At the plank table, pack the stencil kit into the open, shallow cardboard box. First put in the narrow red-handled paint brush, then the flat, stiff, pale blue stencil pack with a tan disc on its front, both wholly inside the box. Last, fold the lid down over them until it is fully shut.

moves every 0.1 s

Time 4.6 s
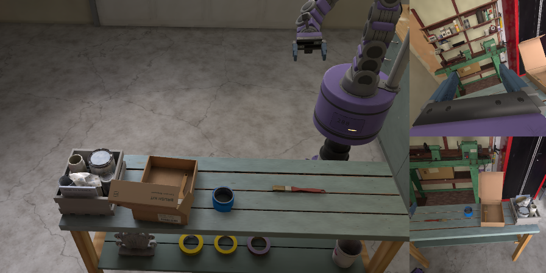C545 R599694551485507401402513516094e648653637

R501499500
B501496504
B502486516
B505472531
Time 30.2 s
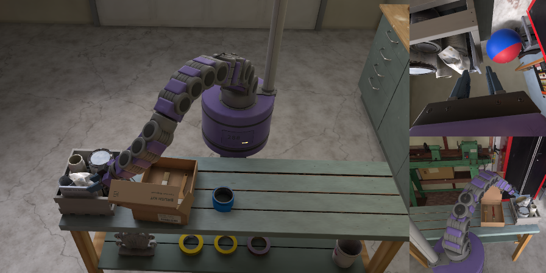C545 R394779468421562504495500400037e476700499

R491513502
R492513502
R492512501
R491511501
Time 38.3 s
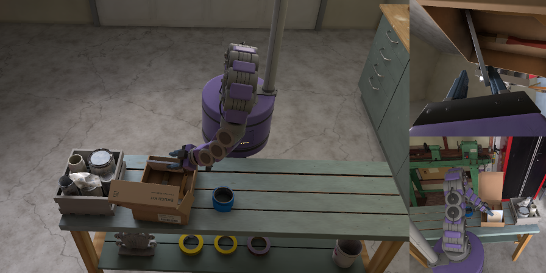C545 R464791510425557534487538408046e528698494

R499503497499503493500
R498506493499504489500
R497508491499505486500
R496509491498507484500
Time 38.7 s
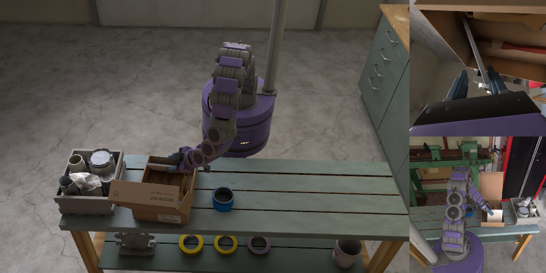C545 R464794506437568537488539409046e515694496

R496509491498507483500
R497509492498507482500
R498509492498507483500
R498509492498507483500
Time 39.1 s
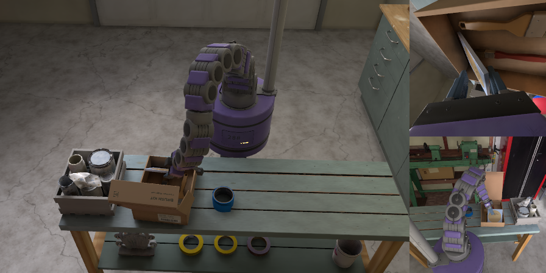C545 R462799502461583541487540409046e495693501

R499510493498507483500
R499512494498506484500
R500513492498506485500
R500515491499506487500
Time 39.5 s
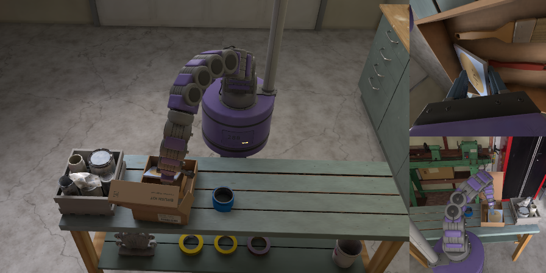C545 R461804498488590542488541409046e484699504

R499517491499504491500
R500516490499502495500
R501513491
R500507489
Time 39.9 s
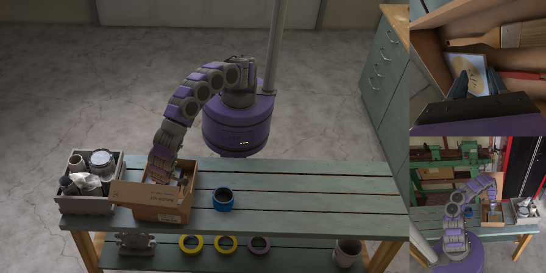C545 R460811494500591542488541410046e483708499

R501503489
R501500491
hold
hold
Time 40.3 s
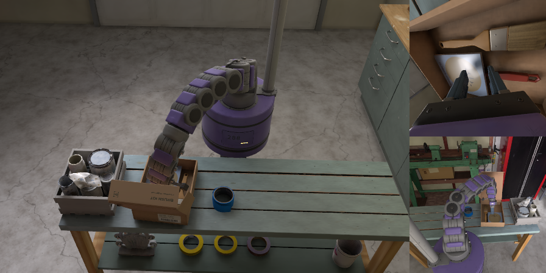C545 R460813490499591542488541410046e485711495

hold
hold
R501485500
R501471501499500500500
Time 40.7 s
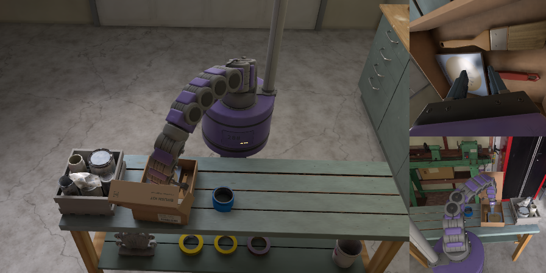C545 R460810490499591542488541410046e485709496

R501460504
R502454508500500500503
R505449511501500501500
R510449512502499501511
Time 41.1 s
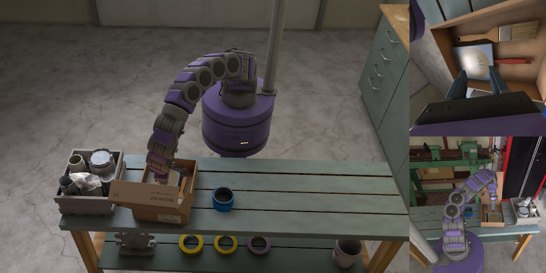C545 R461791492497592540488540409049e484693504

R518453505504498504500
R527458497506497508517
R536467489507496510500
R540474481507495512519
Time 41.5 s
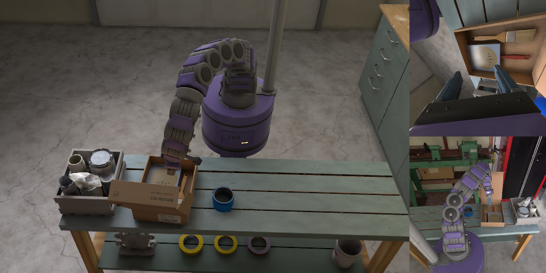C545 R469775492488589544488543411073e496679504

R541477478508494513500
R540477476508493514510
R538478474507492515500
R536480473507492515500
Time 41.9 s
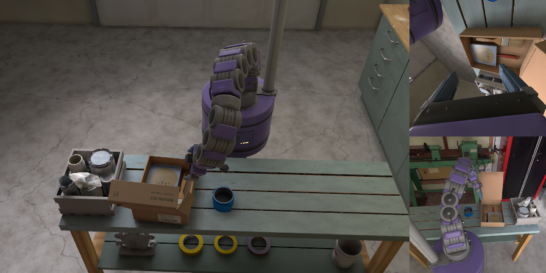C545 R488764480463577551487550415093e522678492

R532482471506492516500
R527483470505491516500
R523487470504490516500
R519490470503490516500
